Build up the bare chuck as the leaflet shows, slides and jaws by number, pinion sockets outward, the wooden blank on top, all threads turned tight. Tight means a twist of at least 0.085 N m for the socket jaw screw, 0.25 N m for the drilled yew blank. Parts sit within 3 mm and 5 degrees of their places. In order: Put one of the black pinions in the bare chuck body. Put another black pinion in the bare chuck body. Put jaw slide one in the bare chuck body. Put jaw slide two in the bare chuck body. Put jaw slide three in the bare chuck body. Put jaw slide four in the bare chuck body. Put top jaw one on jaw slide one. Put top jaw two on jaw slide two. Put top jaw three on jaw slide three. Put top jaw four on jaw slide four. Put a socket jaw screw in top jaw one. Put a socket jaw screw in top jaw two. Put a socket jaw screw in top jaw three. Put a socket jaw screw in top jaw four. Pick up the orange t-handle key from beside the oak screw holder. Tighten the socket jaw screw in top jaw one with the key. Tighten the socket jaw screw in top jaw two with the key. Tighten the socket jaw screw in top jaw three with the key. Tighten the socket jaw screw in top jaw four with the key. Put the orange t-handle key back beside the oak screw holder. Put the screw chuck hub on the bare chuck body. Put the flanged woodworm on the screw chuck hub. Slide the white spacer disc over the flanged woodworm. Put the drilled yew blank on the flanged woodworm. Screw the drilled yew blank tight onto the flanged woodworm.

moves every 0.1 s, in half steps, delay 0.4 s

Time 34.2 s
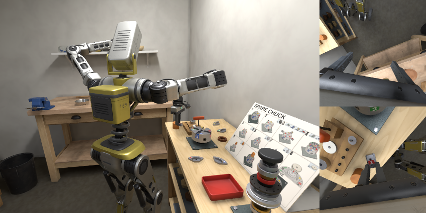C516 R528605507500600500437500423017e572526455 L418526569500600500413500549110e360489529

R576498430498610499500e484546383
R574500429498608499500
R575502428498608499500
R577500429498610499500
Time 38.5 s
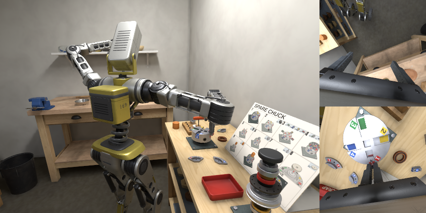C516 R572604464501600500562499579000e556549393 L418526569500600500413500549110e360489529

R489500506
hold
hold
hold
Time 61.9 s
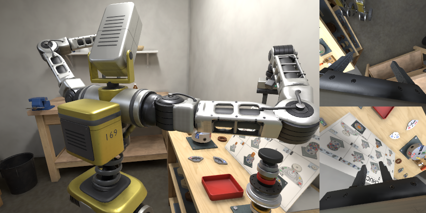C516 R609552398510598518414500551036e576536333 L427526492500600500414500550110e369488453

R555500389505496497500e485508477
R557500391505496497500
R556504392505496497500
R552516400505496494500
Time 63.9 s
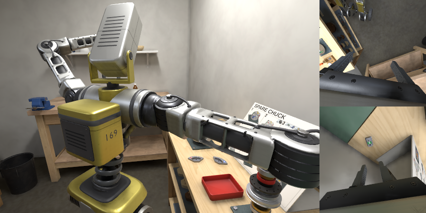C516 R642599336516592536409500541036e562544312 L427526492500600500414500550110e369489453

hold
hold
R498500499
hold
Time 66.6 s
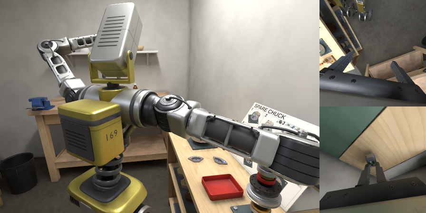C516 R642618336515592537407500538017e564547315 L427526492500600500414500550110e369489453

R493382505502492501500
R493384505502490501500e518488518
R493384508500490500500
R487386515500488500500
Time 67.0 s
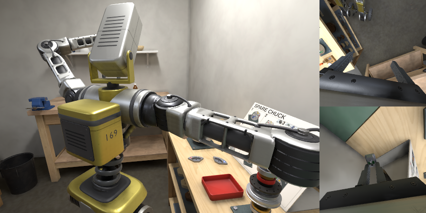C516 R640591336513592538405500531017e561542311 L427526492500600500414500550110e369489453

R477394530502486501500
R462414557502484501500
R448438582500482500500
R438466600500480500500
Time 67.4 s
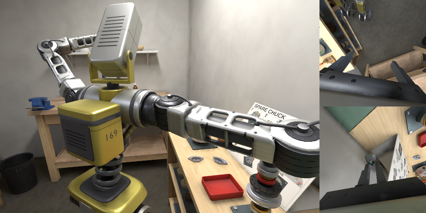C516 R639567337510592539403500525017e565539316 L427526492500600500414500550110e369489453

R433490606502480501500
R430500609503480503500
R429502610503480503500
R430500612502480501500
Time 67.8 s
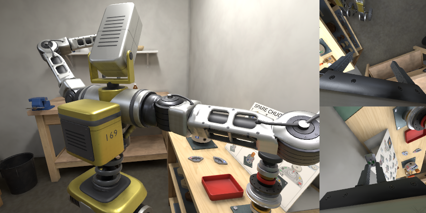C516 R630550350506592539401500513017e566538317 L427526492500600500414500550110e369489453

R430500612502482501500
R430502612502482501500
R430502612502480501500
R430500609502480501500
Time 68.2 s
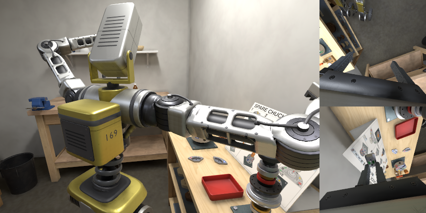C516 R617550369500592540400500501017e565539316 L427526492500600500414500550110e369489453

R430500609502482501500
R430500609502482501500
R432500607502480501500
R433498606502480501500e530488576
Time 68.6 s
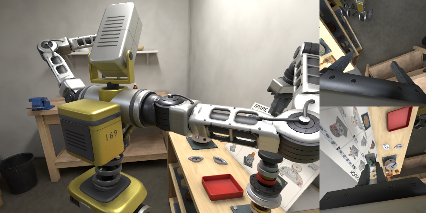C516 R602550392495592539401500488017e569538321 L427526492500600500414500550110e369489453

R433498606500482500500e526480580
R432498607501482498500e524482592
R432500607501482498500e519488598
R433500606502482501500e512488603
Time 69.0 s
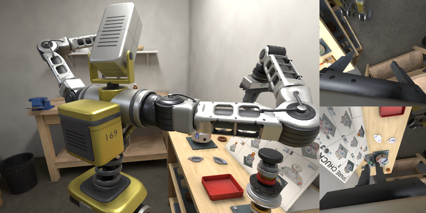C516 R588550415489592539403500474017e576536334 L427526492500600500414500550110e369489453

R433500606502482501500e504486606
R433500606502482501500e495486607
R433500606500482500500
R433498606500482500500
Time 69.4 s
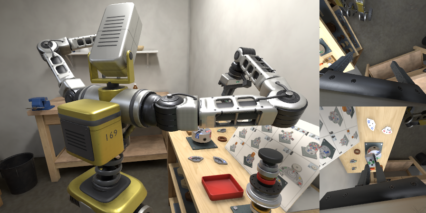C516 R573550438484592537408500461017e582533354 L427526492500600500414500550110e369488453

R434500604501482498500
R435510600503482500500
R440522594502482501500
R450546576500482500500e464510569
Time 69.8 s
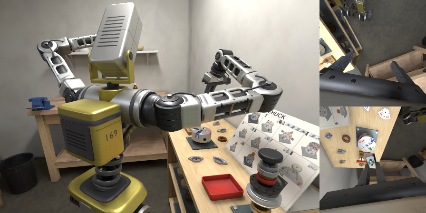C516 R559550460479591534414499449017e581530377 L427526492500600500414500550110e369489453

R465570557501484498500e476522543
R481586531503486500500
R492592512502488501500
R499594502500490500500
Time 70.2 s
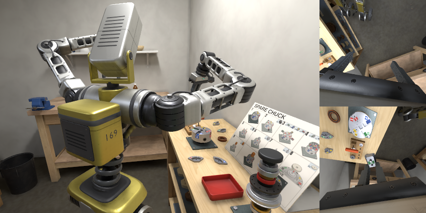C516 R545552482474591531422499438017e573529399 L427526492500600500414500550110e369489453

R501594498500490500500
R501592498500490500500
R501586498500492500500e500536497
R500554497500494500500
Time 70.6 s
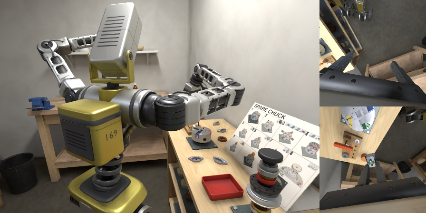C516 R539569490471591529429500430017e570536405 L427526492500600500414500550110e369489453

hold
R500500500
hold
R500506500
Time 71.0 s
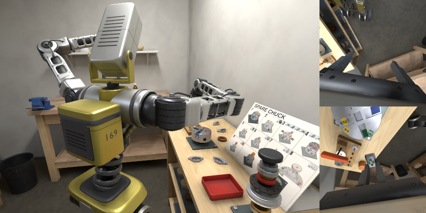C516 R539590490469591526434499425017e570546404 L427526492500600500414500550110e369488453

R500538500500496500500
R501570498500492500500
R505572494
R509550492500498500500
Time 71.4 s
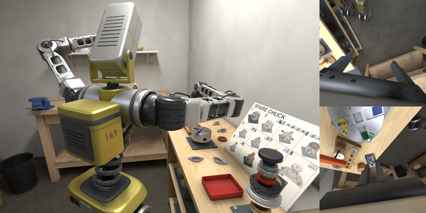C516 R539591490469591526435500424017e570546404 L427526492500600500414500550110e369488453

R508524494
R503508497
hold
hold
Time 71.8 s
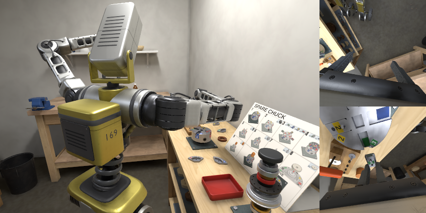C516 R540602489468591525438499422017e569552404 L427526492500600500414500550110e369488453

R504496498500498497500
R508496497498498496500
R510496495
R508498494
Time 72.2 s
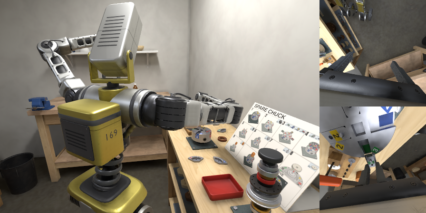C516 R541606488468591525438499422017e569554403 L427526492500600500414500550110e369488453

hold
R503500497
R500500500
hold
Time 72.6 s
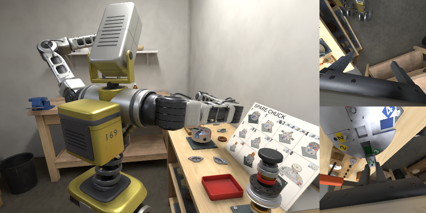C516 R542605488469592524438500421017e570553403 L427526492500600500414500550110e369488453

R500500500
R508500494
R516500487
R517500486
R515500489500500500510
R512500489498500499508
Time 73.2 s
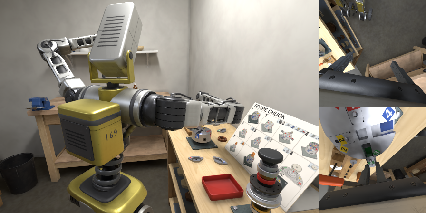C516 R543605487469592524438500421017e570553402 L427526492500600500414500550110e369488453

hold
hold
R499500502
R499492502e500490506
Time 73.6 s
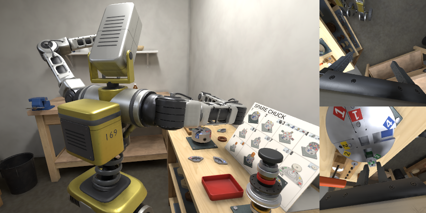C516 R546605485469592524438500421027e571553400 L427527492500600500414500550110e369488453

R500486500498500499500e502486501
R503490500494500492500e495486515
R501500498487500484500e489482525
R501502498484500479500
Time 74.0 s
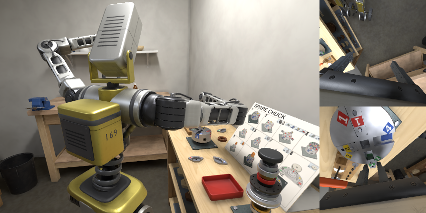C516 R546605484469592524439500421025e572552399 L427526492500600500414500550110e369488453

R501502498483500477500
R503502500483500477500
R500502500483500480500
R500504500483500480500
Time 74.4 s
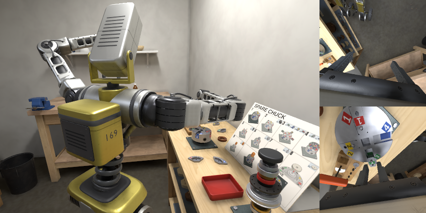C516 R546604484477596518438500421025e571550402 L427526492500600500414500550110e369489453

R500502500484500479500
R503502497490500487500
R508502494497500495475
R511502494
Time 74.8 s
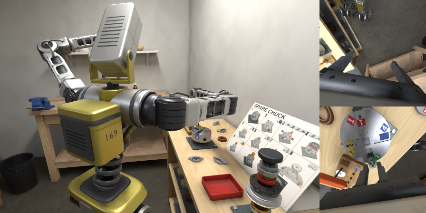C516 R547604484492599506439500421025e566546409 L427526492500600500414500550110e369489453

R508500494
R511500491
R517500486
R521500484
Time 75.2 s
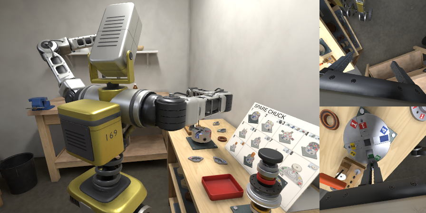C516 R548604483500600500438500421000e564545413 L427526492500600500414500550110e369489453

R517500486
R511500491
hold
hold
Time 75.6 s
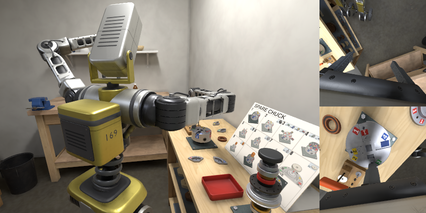C516 R551604480500600500438500421000e566545410 L427526492500600500414500550110e369489453

hold
R500480500
R499458502
R499448502
R499454502
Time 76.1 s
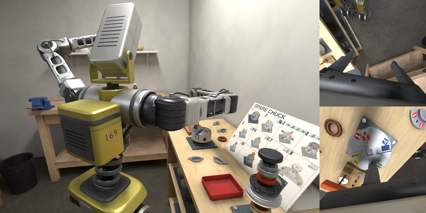C516 R552604480500600500439500421000e567545409 L427526492500600500414500550110e369489453

R500472500e501480498
hold
hold
hold
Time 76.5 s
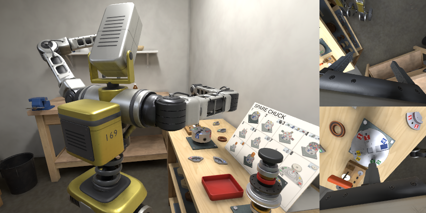C516 R552598480500600500438500421000e567542409 L427526492500600500414500550110e369489453

B500500503
B500500511
B500500524
L497500500 B500500536
